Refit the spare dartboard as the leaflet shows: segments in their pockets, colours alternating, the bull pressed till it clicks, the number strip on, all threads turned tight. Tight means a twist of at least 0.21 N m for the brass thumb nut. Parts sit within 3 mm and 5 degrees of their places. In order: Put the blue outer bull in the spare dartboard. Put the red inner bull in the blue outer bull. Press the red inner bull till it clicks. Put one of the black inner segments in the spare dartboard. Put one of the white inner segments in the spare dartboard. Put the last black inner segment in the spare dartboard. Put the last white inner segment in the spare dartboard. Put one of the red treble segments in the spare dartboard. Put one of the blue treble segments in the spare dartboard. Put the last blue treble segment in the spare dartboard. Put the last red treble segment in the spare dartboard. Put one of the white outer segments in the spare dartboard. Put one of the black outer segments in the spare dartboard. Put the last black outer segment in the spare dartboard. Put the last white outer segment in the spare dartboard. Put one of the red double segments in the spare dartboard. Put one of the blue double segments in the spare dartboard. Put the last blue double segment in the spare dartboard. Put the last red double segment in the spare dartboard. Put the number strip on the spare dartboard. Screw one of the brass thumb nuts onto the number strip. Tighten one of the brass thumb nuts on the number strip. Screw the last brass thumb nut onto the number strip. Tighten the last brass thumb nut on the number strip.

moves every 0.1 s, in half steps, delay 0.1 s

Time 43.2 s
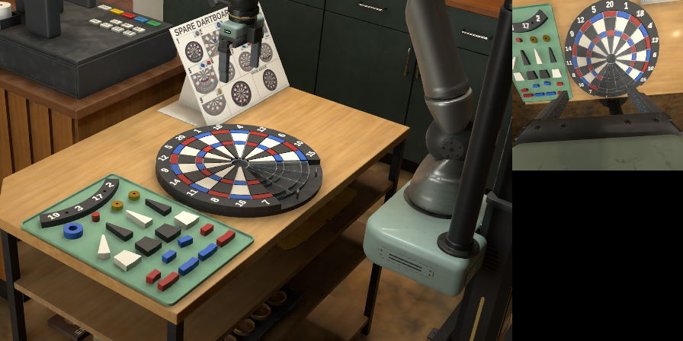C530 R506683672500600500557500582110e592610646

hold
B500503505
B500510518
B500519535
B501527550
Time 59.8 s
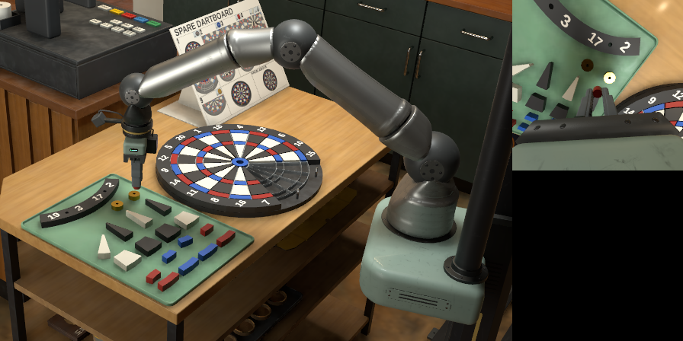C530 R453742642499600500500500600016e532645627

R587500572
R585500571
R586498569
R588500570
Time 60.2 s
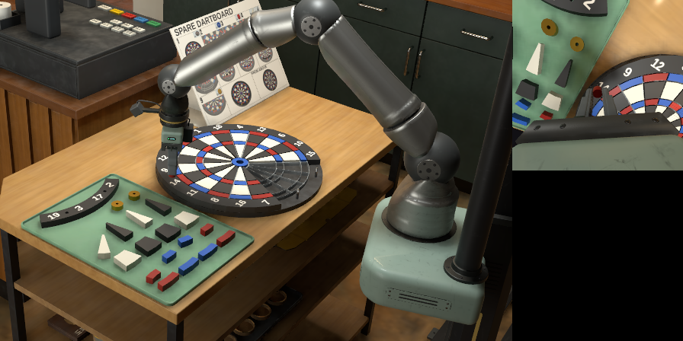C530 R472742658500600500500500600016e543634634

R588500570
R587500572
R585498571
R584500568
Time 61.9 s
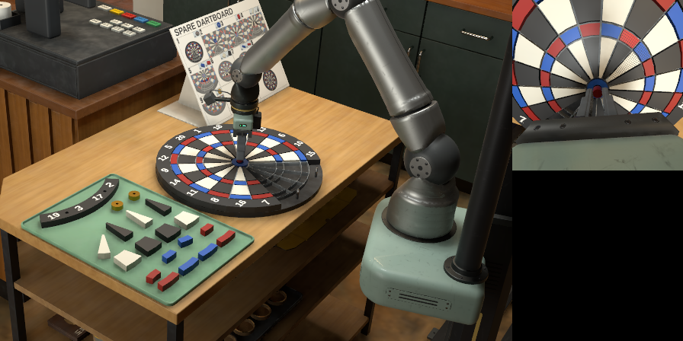C530 R510748689500600500500500600016e562625649

R500512500
R500508500
R500506500
R500504500
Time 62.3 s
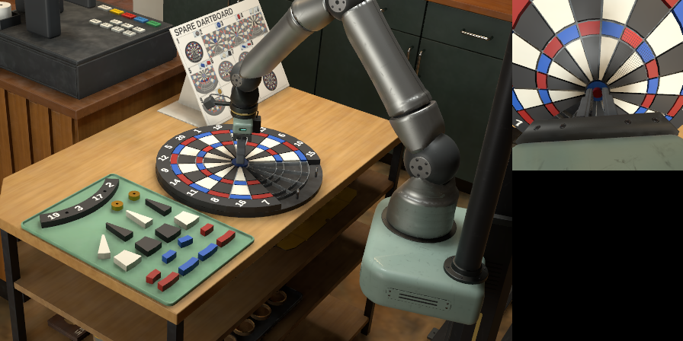C530 R510750689500600500500500600016e561627650

hold
hold
hold
R500500500500500500510
R500500500500500500508
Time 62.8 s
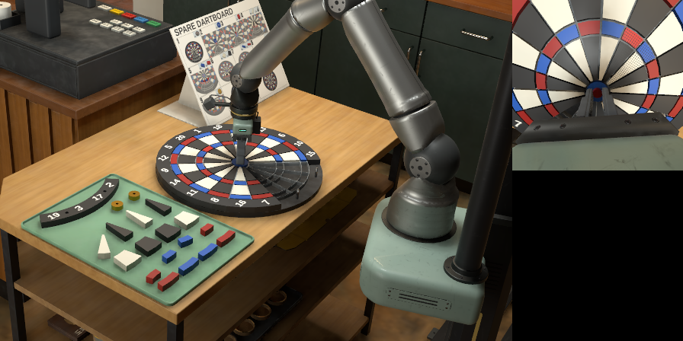C530 R510751689500600500500500600016e560627651

hold
hold
R500496500
R500488500
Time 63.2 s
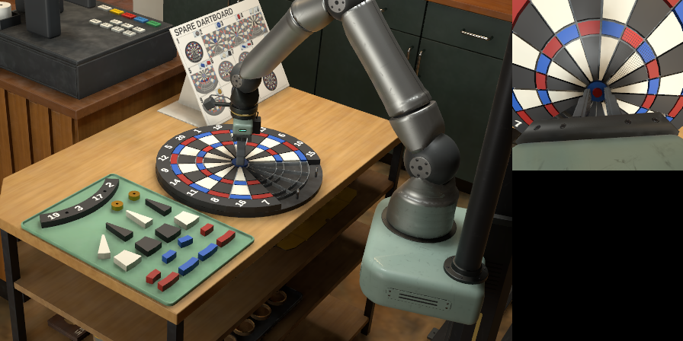C530 R510751689500600500500500600024e560627651

R500486500500500500476
hold
hold
hold
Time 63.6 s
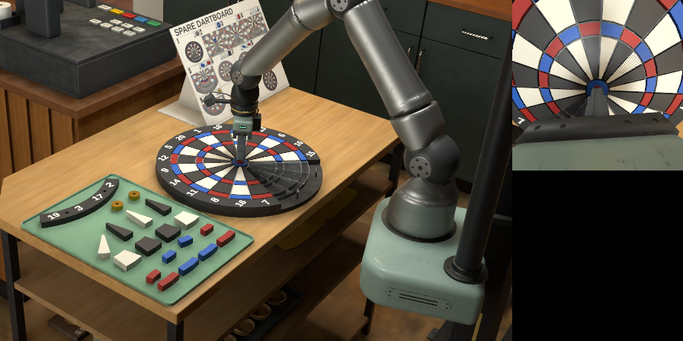C530 R510749689500600500500500600000e561626650

R500502500
R500508500
R500512500
R500512500
R500512500
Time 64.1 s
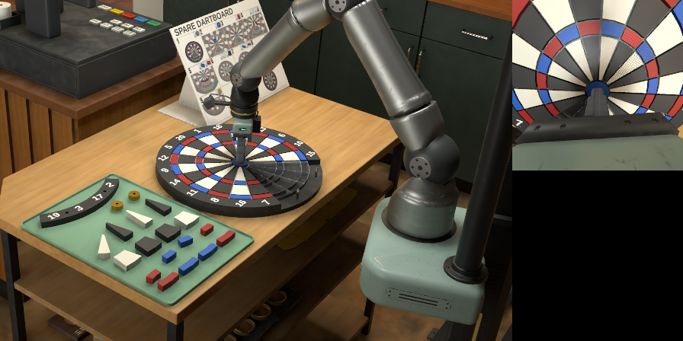C530 R510750689500600500500500600000e561627650

R500516500
R500518500
hold
hold
R500504500e494500493
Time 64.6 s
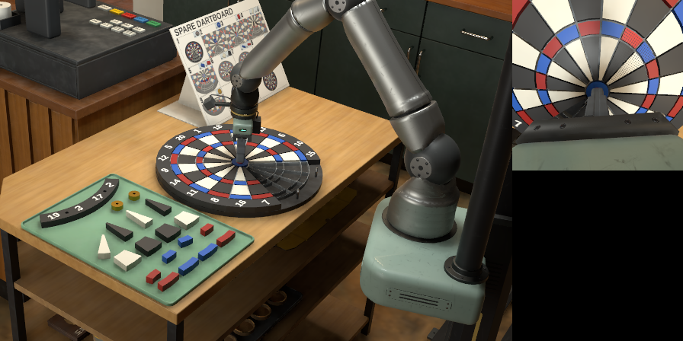C530 R510750689500600500500500600000e560627651

R499488497500498500500
R488468486500490500500
R475456472500482500540
R453466452500474500540
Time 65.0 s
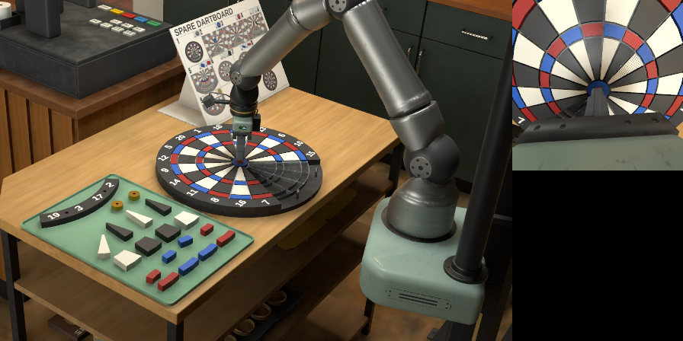C530 R509747688500600500497500600000e561625648

R439484435500468500540
R431494427500466500540
R432498425500464500532
R432500425500464500500
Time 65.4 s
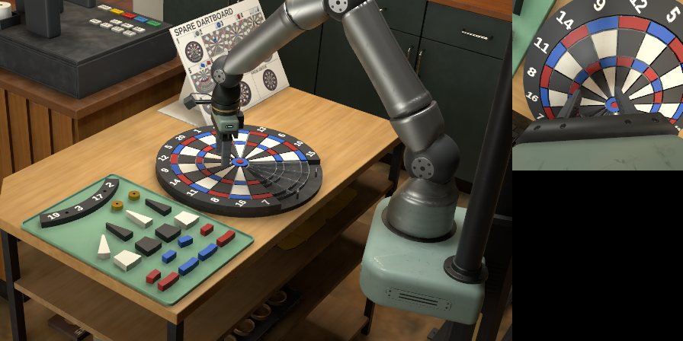C530 R497743675500600500474500597076e558625643

R431502427500466500500
R430502425500466500500
R431500427500464500500
R432500425500466500500
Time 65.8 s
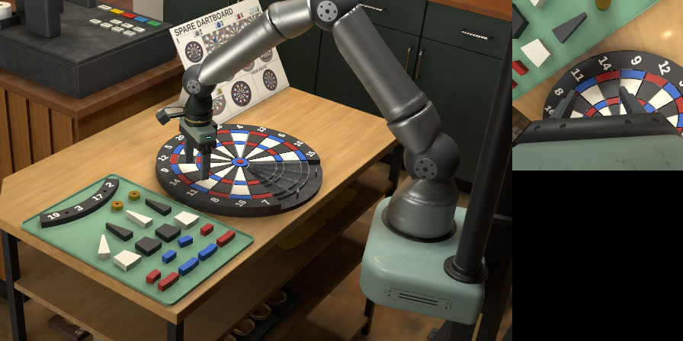C530 R484743661500600500453500588078e551629638

R433504428499466502500
R440512436499466502500
R452520449500466500500
R467528464500470500500
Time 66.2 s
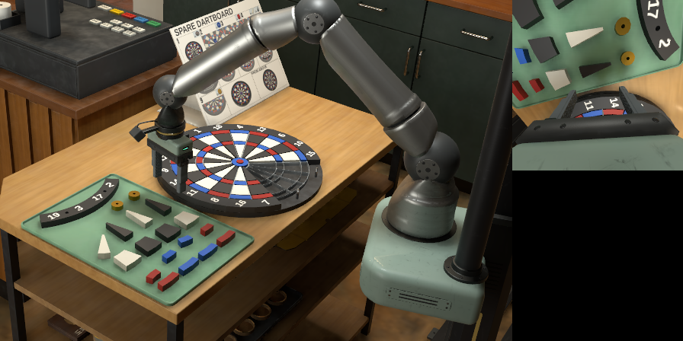C530 R467744643500600500428500570078e542635634

R481532479500478500500
R491528492499488502500
R496520498
R500508500
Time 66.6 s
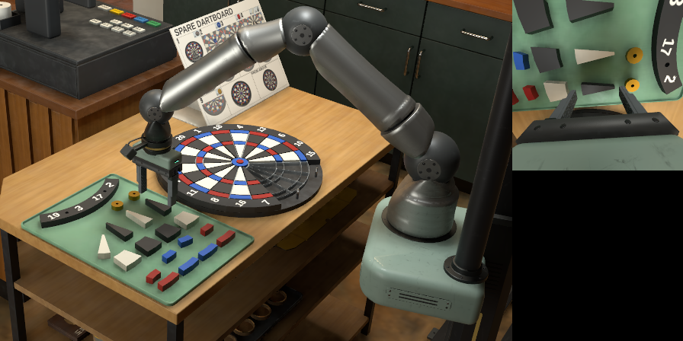C530 R462750637500600500418500557078e537641634

hold
hold
hold
R501508503
R501514503500502500500
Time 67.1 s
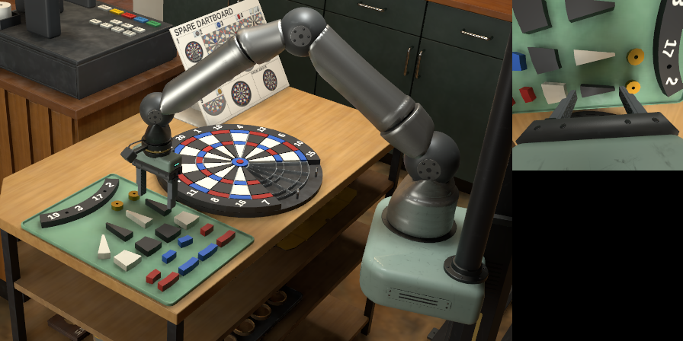C530 R462751637500600500417500556078e537641634

R499516502
R500512500
R500506500
R500502500
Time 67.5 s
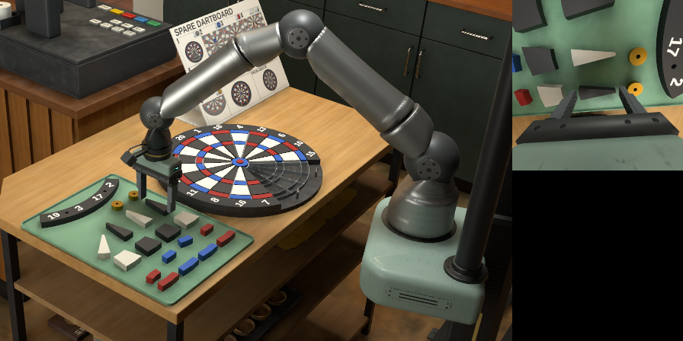C530 R462754638500600500418500557078e536643634

R500502500500500500460
R500502500500500500460
R500500500500500500460
R500500500500500500490
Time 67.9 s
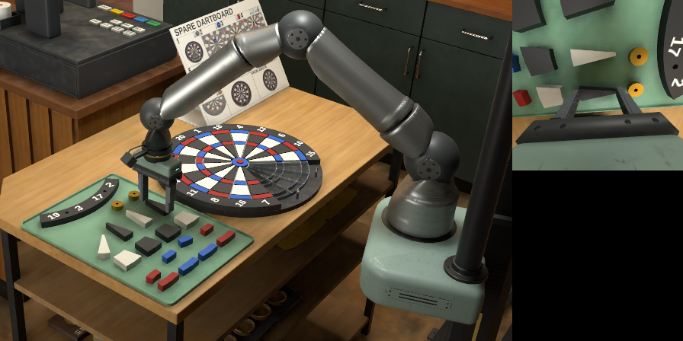C530 R462754638500600500418500557068e536643634

R500496500500500500490
R500484500500500500490
R504470502
R513456510
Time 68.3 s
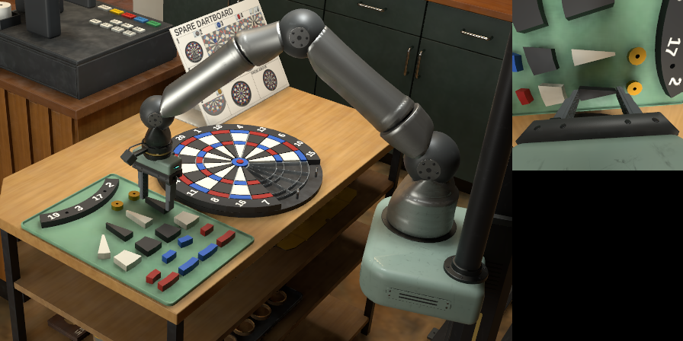C530 R462752638500600500418500557068e536642634

R528450521
R553458538
R574472551
R583486559501500498500
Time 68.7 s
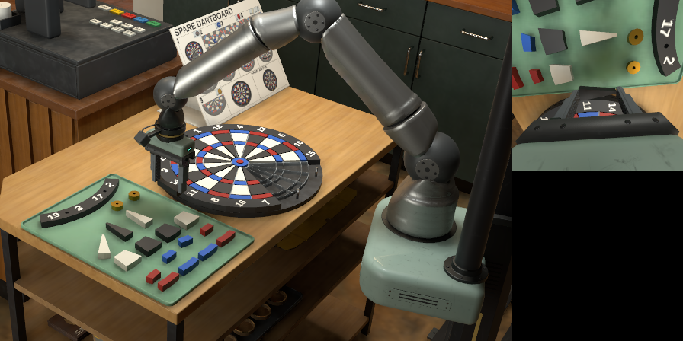C530 R471743644500600500418500557068e544634636

R585494560
R585500560
R585500560
R585500560
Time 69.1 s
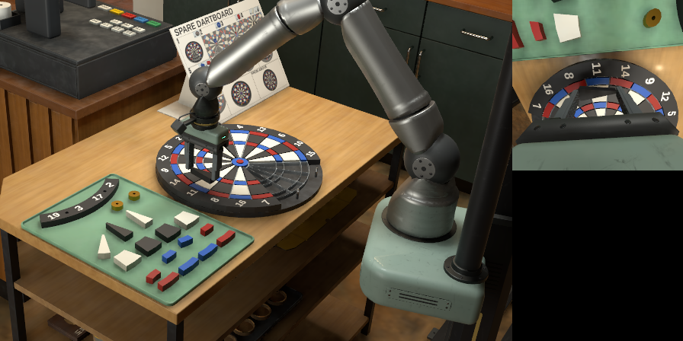C530 R490742657500600500418500557068e556625641

R585500562
R586500563
R583500559
R575500554
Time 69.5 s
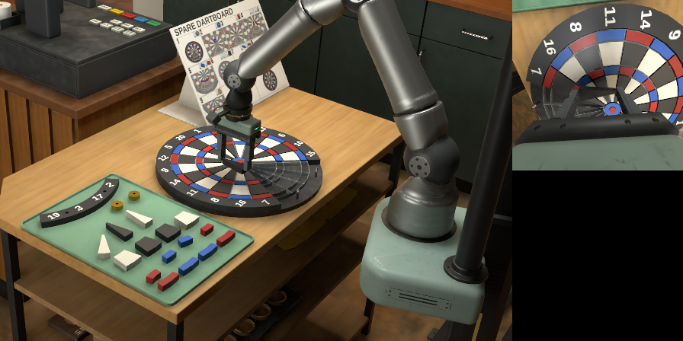C530 R509742671500600500418500557068e567620645

R564504544
R547514533
R532524522
R515524511
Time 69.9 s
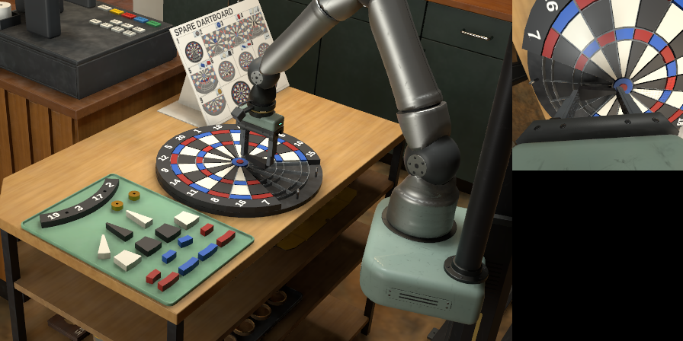C530 R521744680500600500418500557068e574618648

R505518504
R500510500
hold
hold
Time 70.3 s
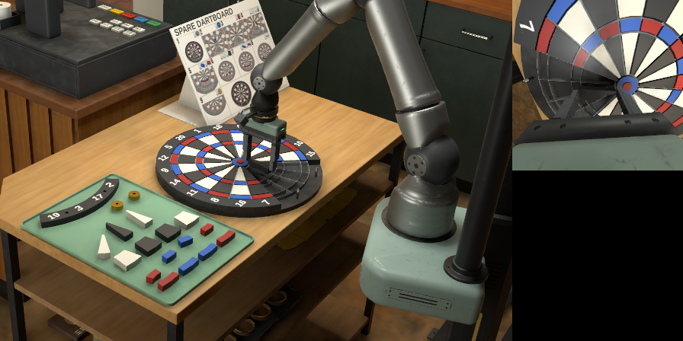C530 R523747680500600500418500557068e573619650

hold
R497506501
R497512501
R500514500
R500510500
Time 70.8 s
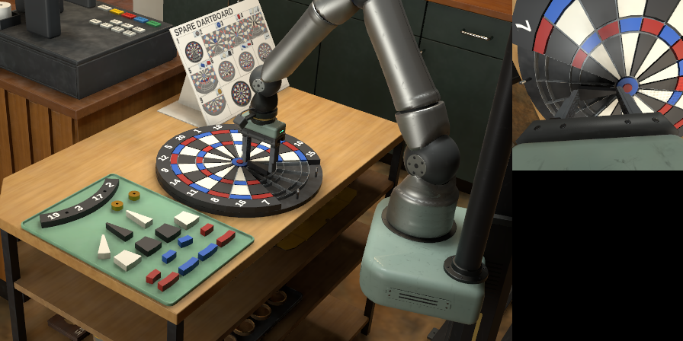C530 R522749681500600500418500557068e572620651

R500508500
R500506500
R500504500
R500502500
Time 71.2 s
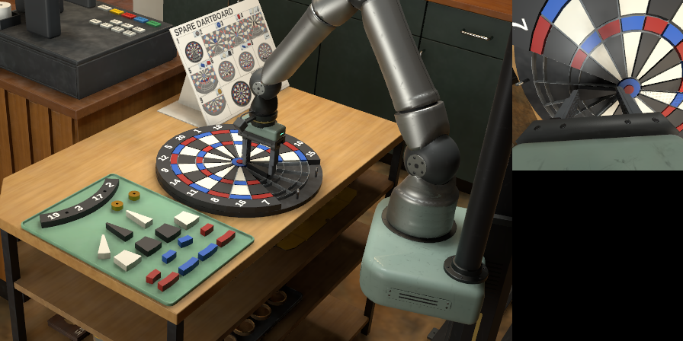C530 R522750681500600500418500557068e571621652

hold
hold
R500500500500500500510
R500500500500500500506
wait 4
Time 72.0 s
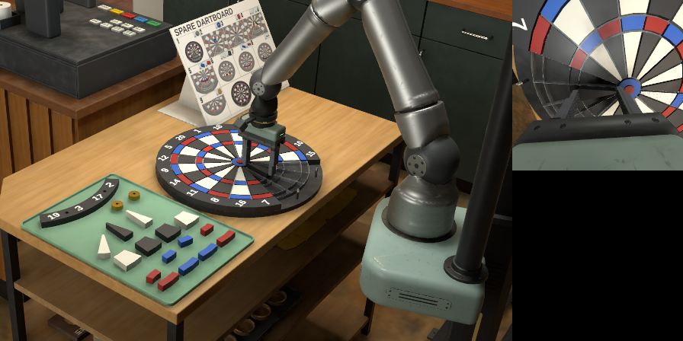C530 R522751681500600500418500557074e571621652

hold
hold
R498492499
R497478497
R488468488500500500504
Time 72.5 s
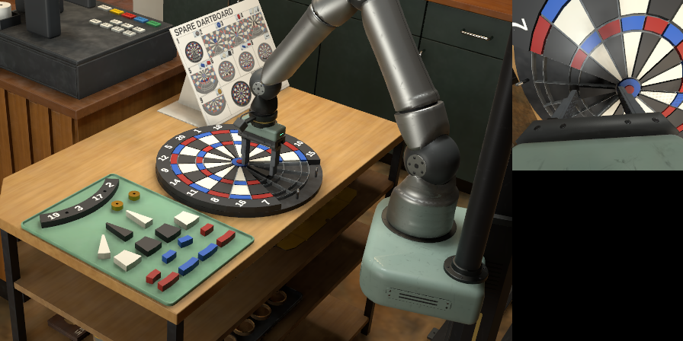C530 R522750681500600500418500557074e571621652

R470466474
R446472458
R429486442
R419496435
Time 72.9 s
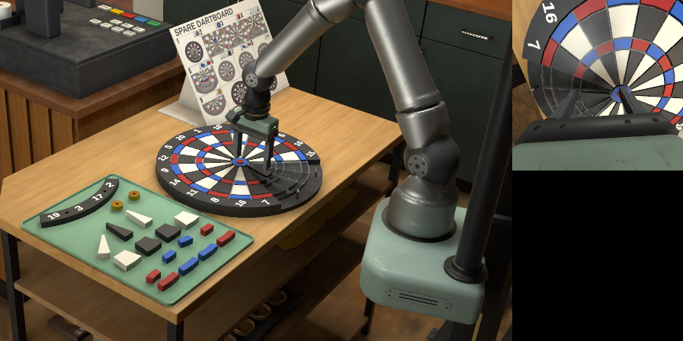C530 R516743675500600500418500557078e571619647

R416500432
R416500432
R416500432
R418500433
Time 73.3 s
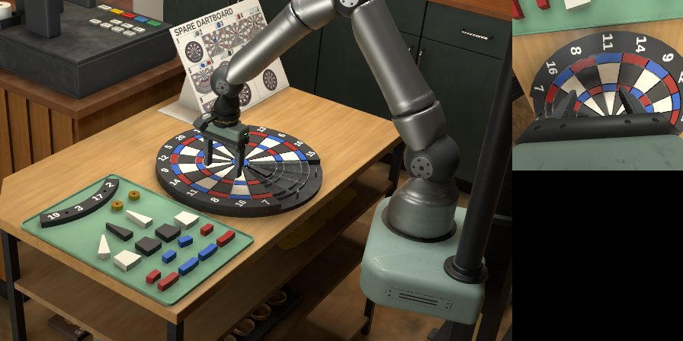C530 R497743660501600500418500557078e561622642

R416500432
R416502432
R418502433
R418500433499498502500
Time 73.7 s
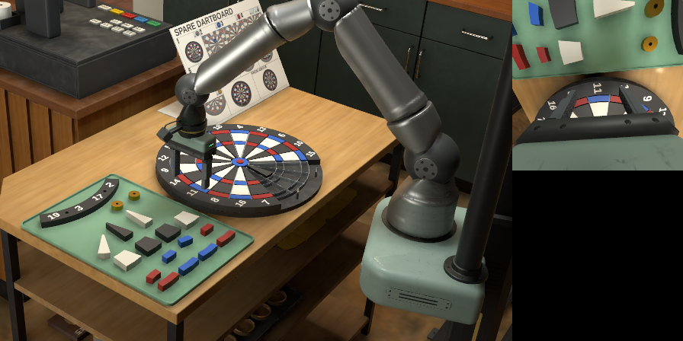C530 R479743645501600500418500557078e550629637

R415500434
R423506437
R434514446
R450524459
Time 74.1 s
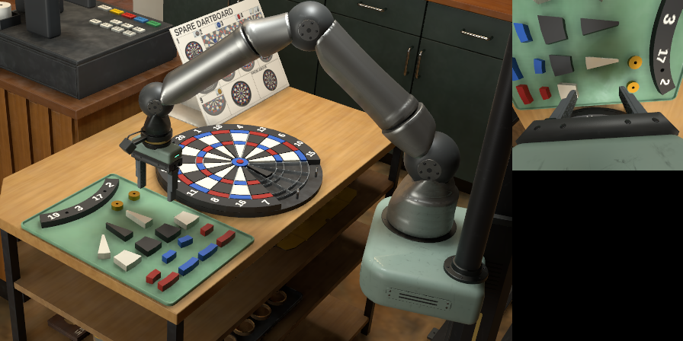C530 R461743631500600500417500556078e539638630

R467532475
R482532486
R493524495
R499516497
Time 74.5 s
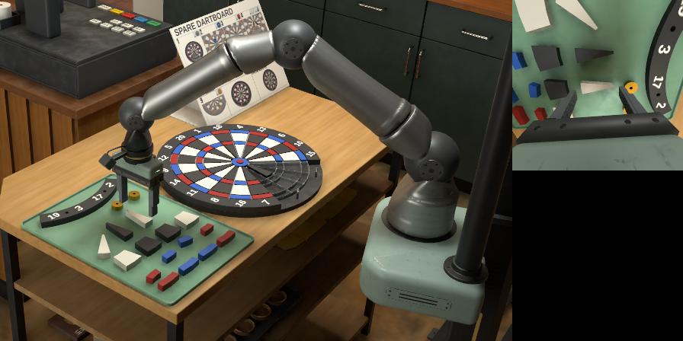C530 R453749624500600500418500557078e532646627

hold
hold
hold
hold
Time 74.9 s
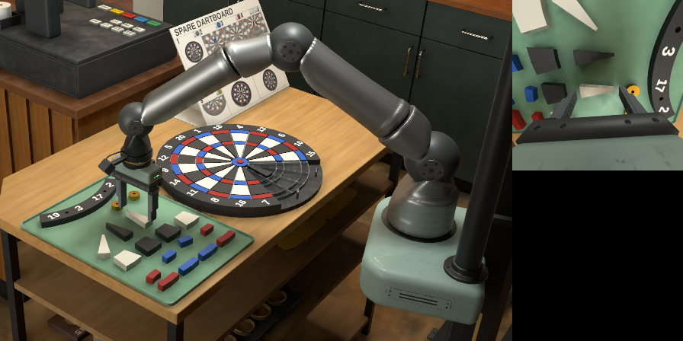C530 R453751624500600500417500556078e531647627

hold
R501506503
R501514503500502500500
R502516501
R501510498
R500506500
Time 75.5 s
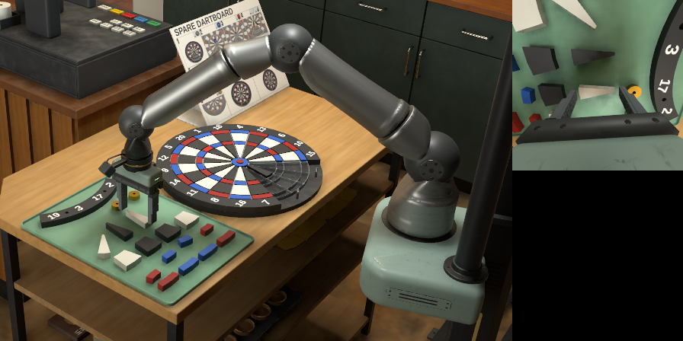C530 R453754624500600500418500557078e530648627

hold
R500502500
R500502500500500500460
R500500500500500500460
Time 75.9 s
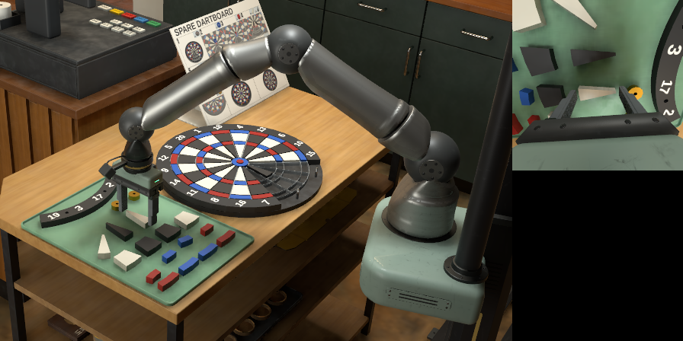C530 R453754624500600500418500557078e530648627

R500500500500500500460
R500500500500500500490
R500498500500500500490
R500486500500500500490
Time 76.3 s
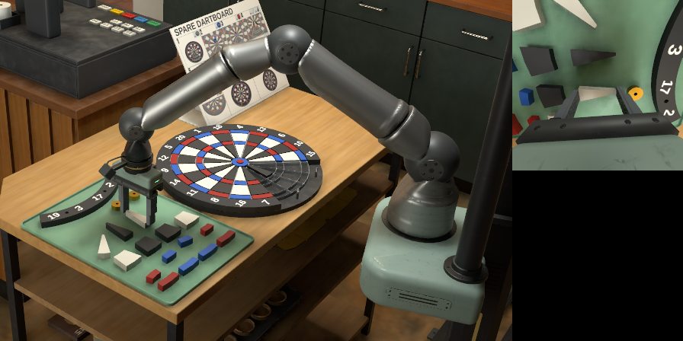C530 R453754624500600500418500557068e530649627

R504470502
R513454510500502500500
R527448522500506500500
R550456541500508500500
